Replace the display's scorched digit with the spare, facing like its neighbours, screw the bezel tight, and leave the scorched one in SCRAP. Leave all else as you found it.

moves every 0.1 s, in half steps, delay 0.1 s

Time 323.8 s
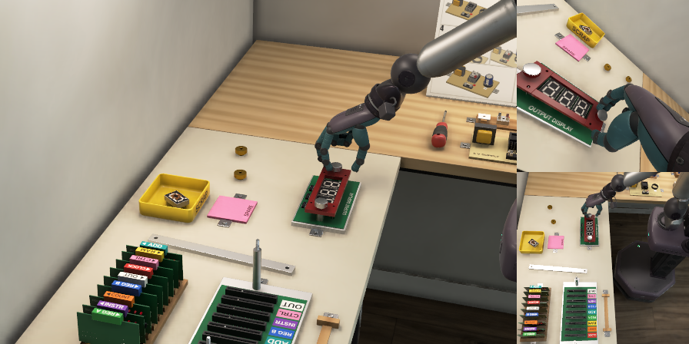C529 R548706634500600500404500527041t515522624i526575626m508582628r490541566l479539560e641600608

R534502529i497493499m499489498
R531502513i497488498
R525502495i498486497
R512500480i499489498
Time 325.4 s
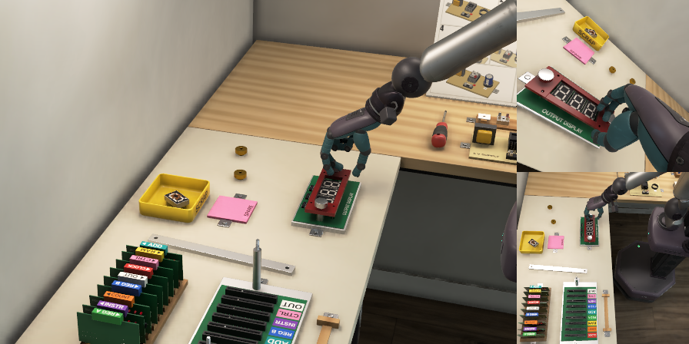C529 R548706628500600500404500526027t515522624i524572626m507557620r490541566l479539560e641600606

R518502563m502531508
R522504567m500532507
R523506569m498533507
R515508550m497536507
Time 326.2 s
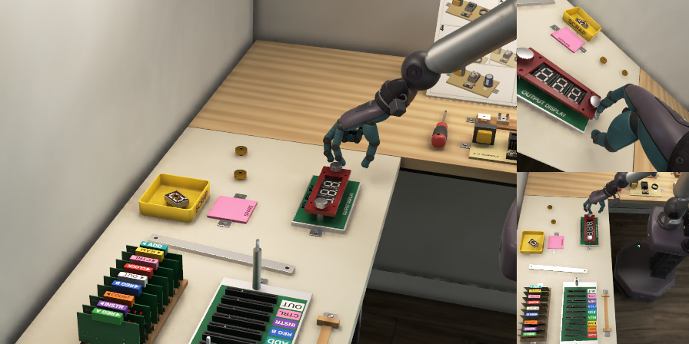C529 R553707638500600500404500527042t515522624i522568625m506592628r490541566l479539560e645600608

R483502452i500507500m501484497
R472500448i502510501
R464502457i503515503
R462502464i503517503m501505501
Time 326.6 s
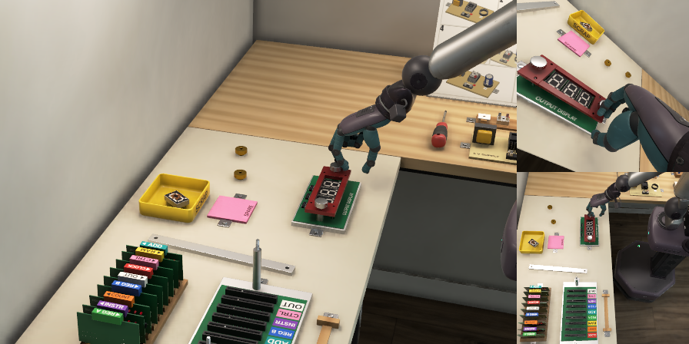C529 R552706631500600500404500529026t515522624i521564623m505563622r490541566l479539560e645599606

R466504481i503513502m502512505
R477504501i502498500m502516506
R487502519i501493500m502519507
R498502535i500492499m501520506
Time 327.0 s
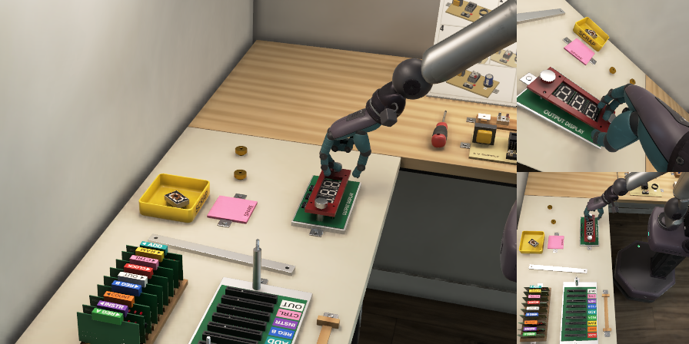C529 R547706627500600500404500527031t515522624i524577626m507560621r490541566l479539560e642600606

R503502544m501522506
R491504549m501524507
R478506549m500526507
R474506547m499528507
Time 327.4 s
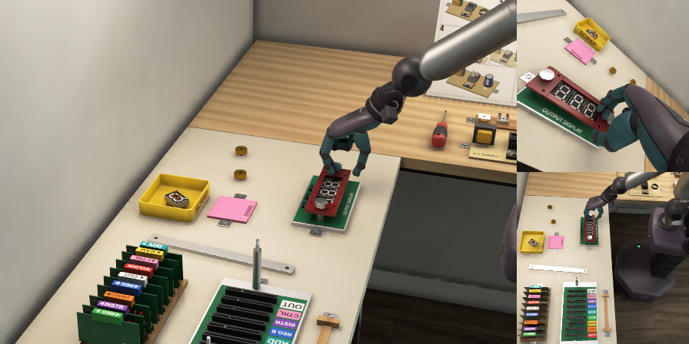C529 R547706628500600499403500525028t515522624i524571625m509560621r490541566l479539560e641600608

Rm498533507
Rm497534506
Rm497497499
Rm499483497
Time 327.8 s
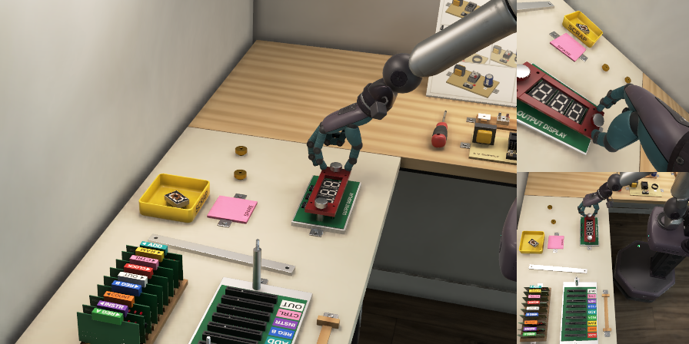C529 R544707636500600500404500527044t515522624i524571625m507591628r490541566l479539560e638601610

Rm500482497
Rm500490498
hold
R502498499m500498500
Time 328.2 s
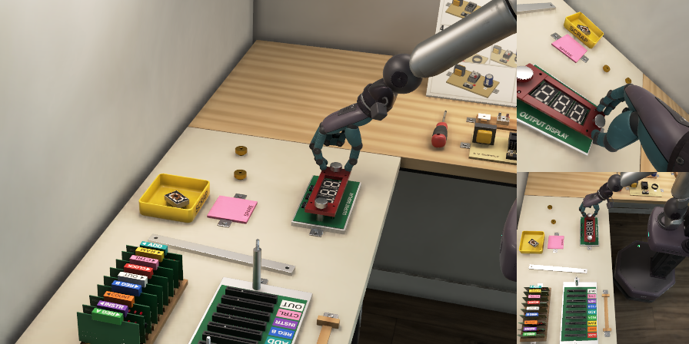C529 R544707635500600500404500527034t515522624i524571625m506572625r490541566l479539560e638601610

hold
hold
hold
R503500500500482500500
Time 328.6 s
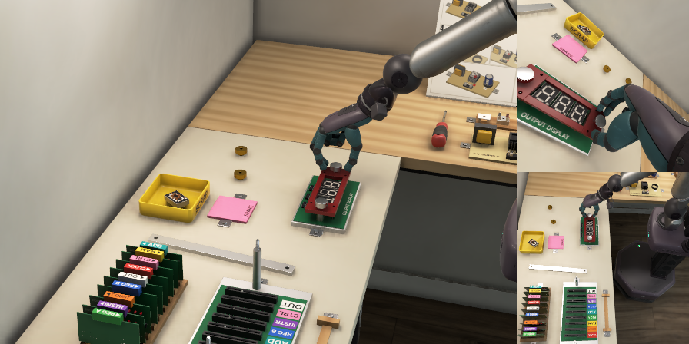C529 R544707634500600500404500527033t515522624i524571625m506571625r490541566l479539560e638600610

R503500500500464500500e502502534
R504500502500450500500
R501498502500446500500
R502500499500440500500
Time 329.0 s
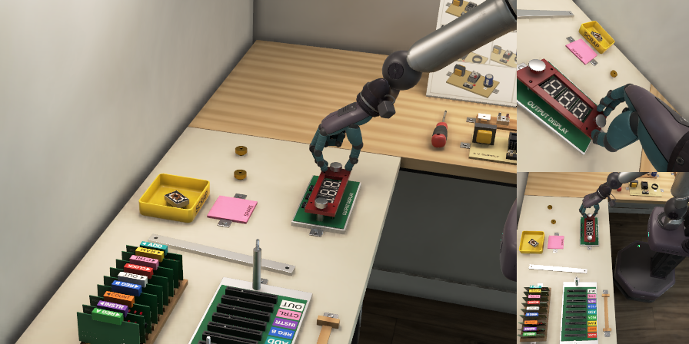C529 R545707634501600500400501508033t515522624i524571625m506571625r490541566l479539560e638601614

R500498500498418501500
R500498500498390501500
R501498502498372501500
R501498502498364501500
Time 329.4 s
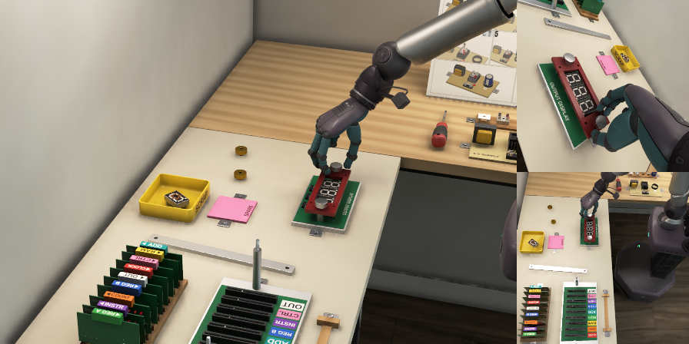C529 R544707634501600500409501458033t515522624i524571625m506571625r490541566l479539560e637604627

R504500502498362501500
R504500502498360501500e423572589
R504502502500360500500
R503502500502362499500
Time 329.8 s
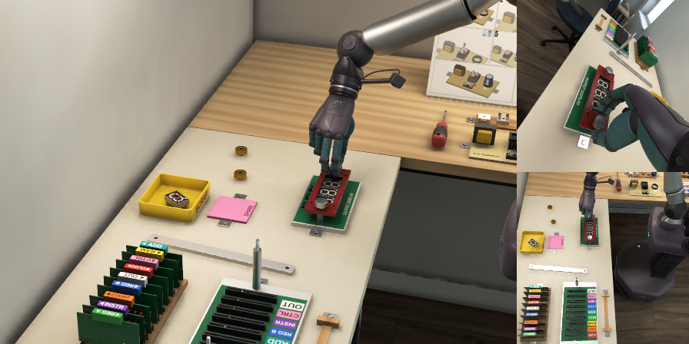C529 R544707634499600500467500405033t515522624i524571625m506571625r490541566l479539560e629614645

R501502502502362499500
R501502502502362499500
R503502500502362499500
R503502500503362497500
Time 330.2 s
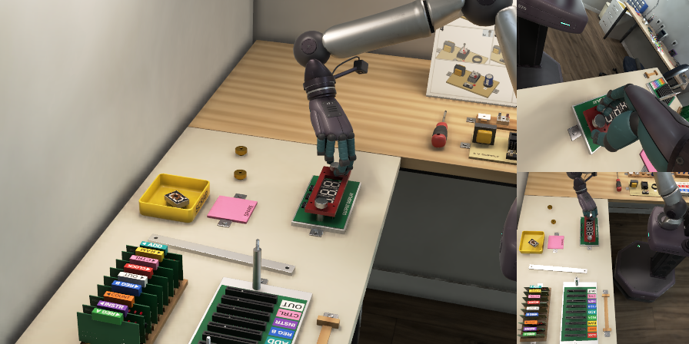C529 R544707634499600499546500411033t515522624i524571625m506571625r490541566l479539560e614626652

R502502499503362497500
R502502499503368497500e444528473
R500500497503406497500
R500498500
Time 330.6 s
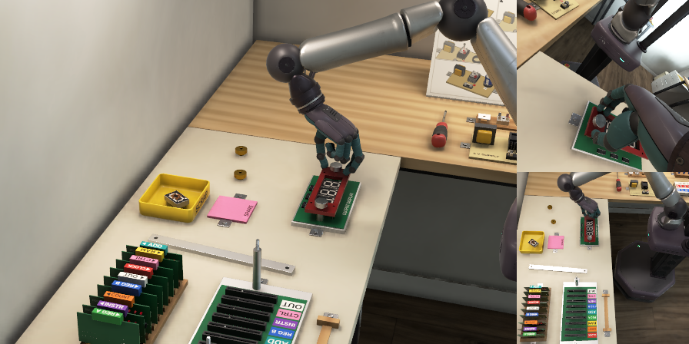C529 R545708634500600499595500470033t515522624i524571625m506571625r490541566l479539560e602632649

R500498500503482500500
hold
hold
hold
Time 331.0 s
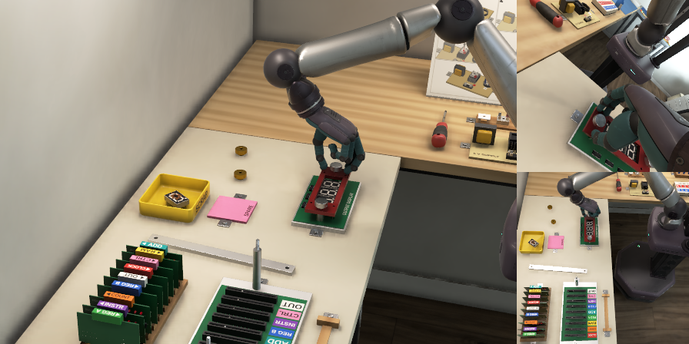C529 R544707634500600500599500483033t515522624i524571625m506571625r490541566l479539560e600633648

hold
hold
R503500503
hold
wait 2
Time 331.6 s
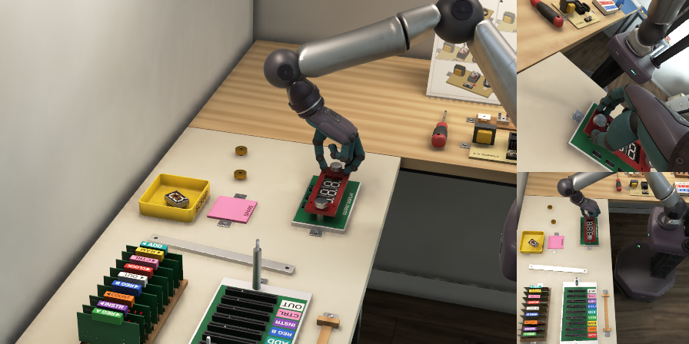C529 R544708635500600500599500483033t515522624i524571625m506571625r490541566l479539560e600633648

hold
Rt500504500i500495500m500495500
hold
R503498500500502500500i500495500m500495500
Rt500503500i500495500m500495500
R503498500500504500500t500503500i500495500m500495500
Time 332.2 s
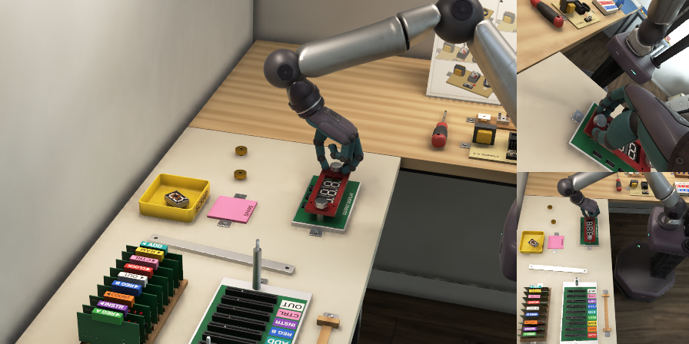C529 R544708635500600500599500483025t515526624i524566625m506566625r490541566l479539560e600633648

R503498500500504500500i500495500m500495500
R501500502500506500500t500503500i500495500m501500500
R501500502500512500500t500504501i499500500m500501500
R501500502500526500500t501505499i499497499m500496498r500500499l500500499
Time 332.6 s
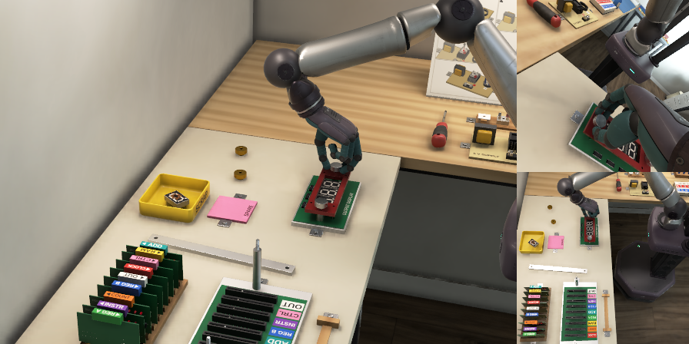C529 R544708634500600500598500481019t515528624i524562626m506562626r490541566l479539560e600633648

R503500500500546500500t501510497i499494498m499492497r500500497l501500497
R503500500500582500500i499493498
R503498500500614500500t502511497i499492498m500491497r500500497l501501497
R502498499498634501500t504513497r500500497l501500497
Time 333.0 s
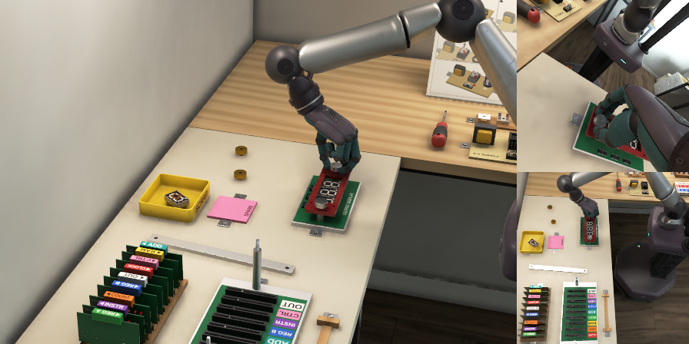C529 R544708635500600500590500457016t513530624i524561625m506562625r490541564l479539557e602633650

R500498500498642501500t506514496i498493498m500490497
R501498502500644500500t508516495i498492497m499490496r500500497l500500498
R501498502500646500500m499490496r499500497l500500498
R503498503500646500500t510516496i498491497l500500498
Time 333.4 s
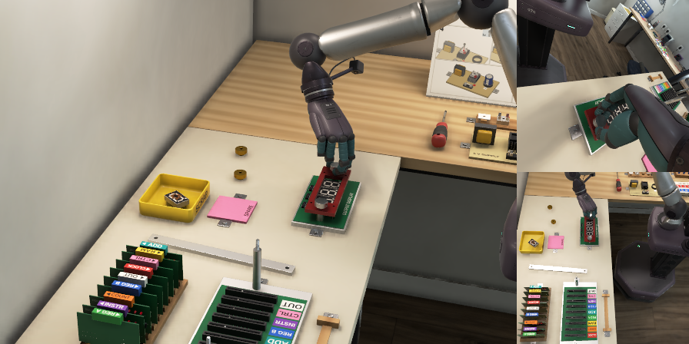C529 R544708634500600500532500405015t510531623i524560626m506561625r491540561l479539555e614626653

R504498502500646503500t512515496i497490497m500493497r500501497l500501498
R507498502501646502500
R508500501500646500500t515514496i497488496m500496498
R512500498500646500500
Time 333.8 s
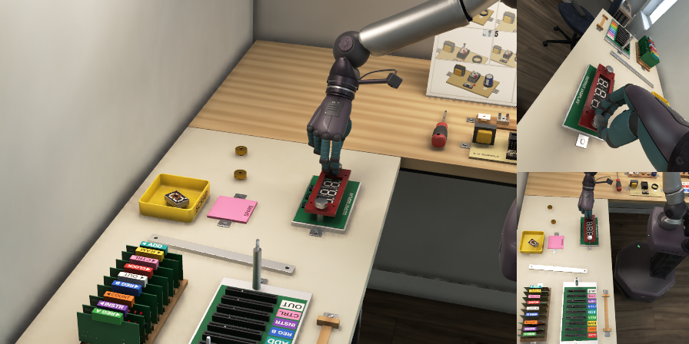C529 R543708635500600500450500413010t507534623i524561626m506556624r490541557l479540552e630614646

R513500497500642500500m500499500r499501499l500501499
R513500494501616502500t509510497i499491497m500498499
R512500493501588502500t510510498i498489497m500496499r499501499
R511500491500566500500
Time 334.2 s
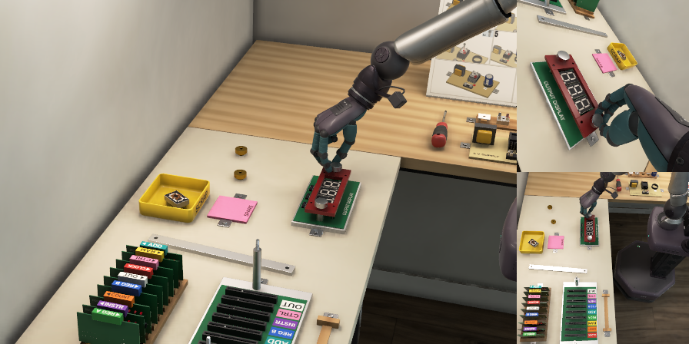C529 R543708636500600500403500478002t506540621i524560626m506554623r490542556l478541551e638603626

R508500491502558499500i498488497m500495499r500501499l500501500
R508502491500556497500
R507502489502554499500t510507499i498487496m499493498r500501500
R508502488502552499500e491496442
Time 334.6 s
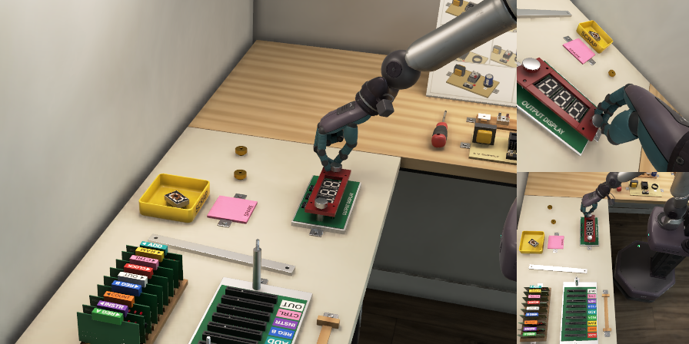C529 R544708636500600499401500516000t505543620i525560626m507554624r490543556l478542551e638601614

R507502489502550499500e489498449
R507502489500550497500e487500453
R505502491500552497500e483502454
R505502491502560496500e479504455
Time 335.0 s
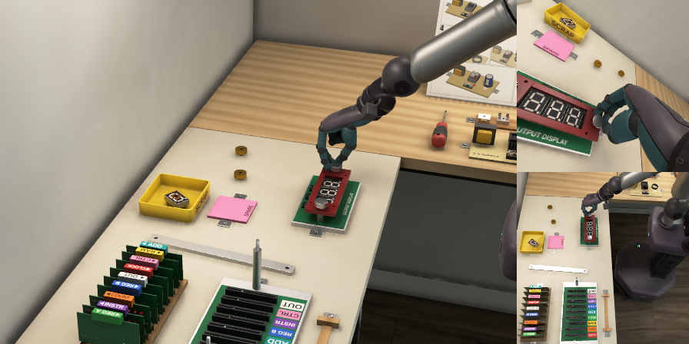C529 R544707636499600499411500545000t503545620i526558626m506554625r490543556l478542551e636600606

R504502489503574497500
R502502490503586497500
R502500490504578499500
R501500489504550499500t513505499i496487496m500490496
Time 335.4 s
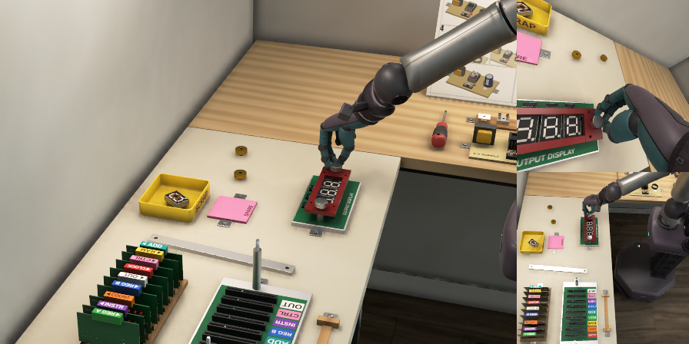C529 R544707636500600498437501577000t503547619i525558626m506555625r490543556l478542551e632601598

hold
hold
Rt512504500
Rm499489495
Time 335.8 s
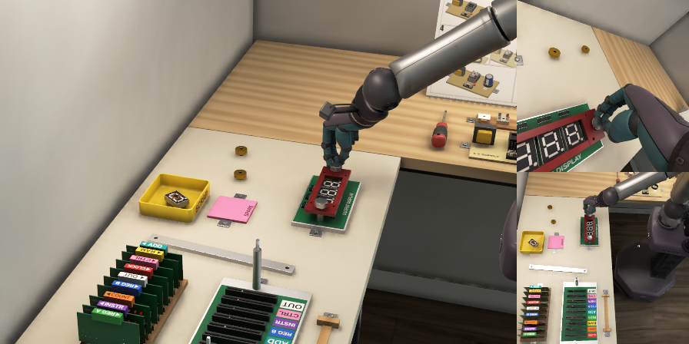C529 R545707636499600500456500590000t504548619i524556626m507556626r490543556l478542551e629602595

hold
R502498493
R502494499
R503484500
R502474499
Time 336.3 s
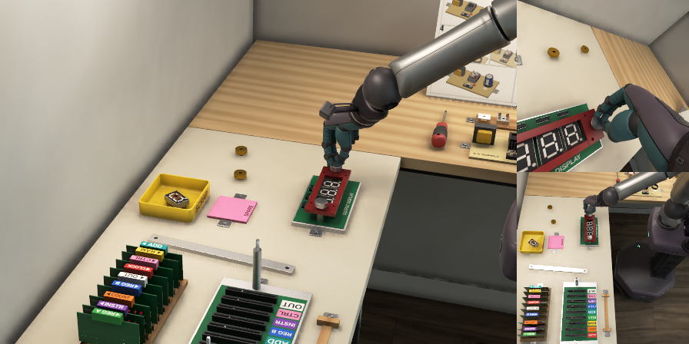C529 R545707637500600500456500590000t505547620i524556626m507555626r490543556l478542551e629602596

R502468496
R501470494t509507498i498489496m498489495
R502480499t507507498i500496499
Ri500497499
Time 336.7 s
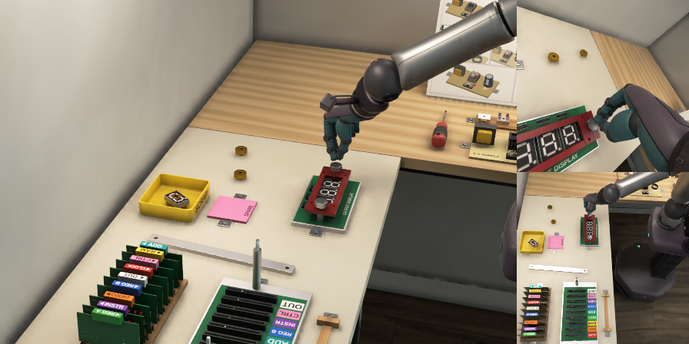C529 R545702636500600500455500589000t510545621i522547623m507554626r490543556l478542551e631602596

Rt506508497
R503498500m500490495
hold
hold
R503498500t505504498i500501500m499494496l500499501
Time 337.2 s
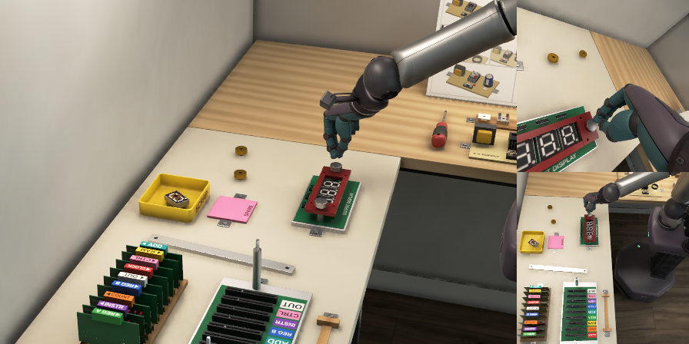C529 R545702636500600500455500589000t511545621i523546623m507554626r490543556l478542551e632601597

R503494500500498500500t504486503i503517504m499510500r500498504l501498503
R503484500t504466504i504534504m500528501r500497508l501498506
R503470500t503460503i502534502m499533500r500498506l501498507
R504448502500494500500i500527498m499526499
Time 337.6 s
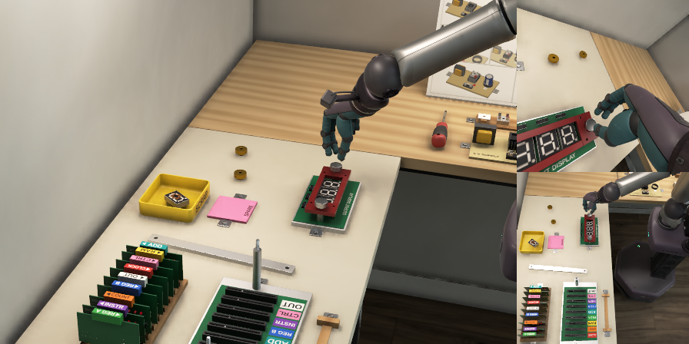C529 R545700636500600500454500589030t515525625i526569627m507571627r490540562l478540555e633601597

R510430502500484500500i497514498r500500502
R522424505498458501500i498507499r500500502l500500501
R536426506498434501500r500500502
R543440508500420500500r500500502
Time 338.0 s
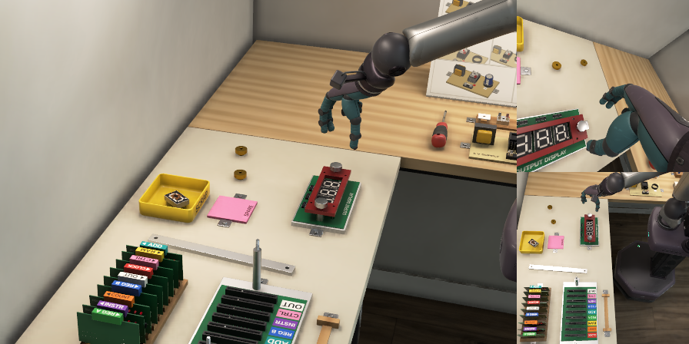C529 R546690637500600500442500581070t515504624i524589625m506590625r490540565l478539559e641600599

R542454507500418500500
R539468507500420500500
R531476506501432502500
R525482505501444502500
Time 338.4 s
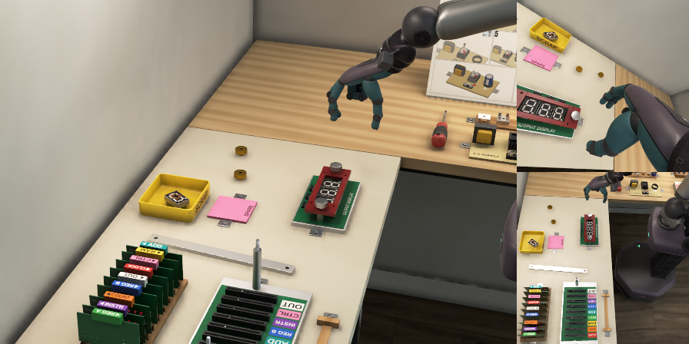C529 R553682638501600499411501546071t515504624i524589625m506590625r490540566l478539559e657599603

R515488503501464502500
hold
hold
R503498500500498500500
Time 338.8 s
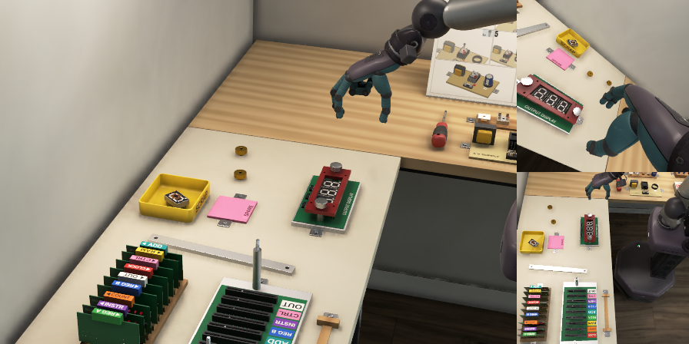C529 R556680638500600500404500528071t515504624i524589625m506590625r490540566l478539559e661599604

hold
hold
hold
hold
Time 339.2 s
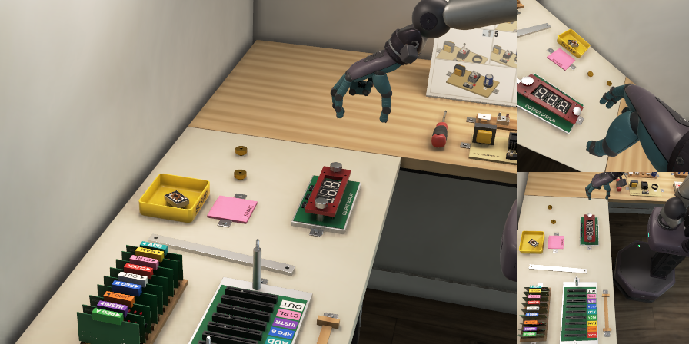C529 R556680638500600500404500527071t515504624i524589625m506590625r490540566l478539559e661599604

hold
hold
hold
hold
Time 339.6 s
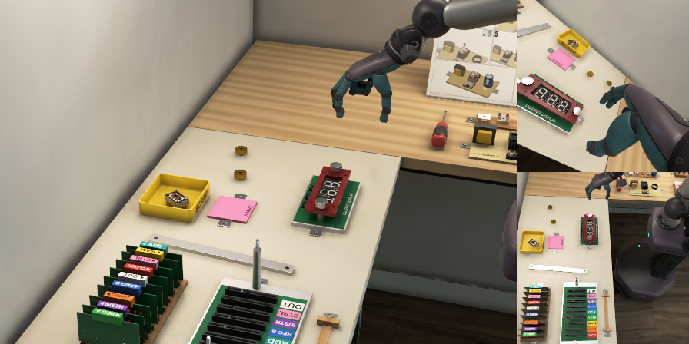C529 R556680638500600500404500527071t515504624i524589625m506590625r490540566l478539559e661599604

done
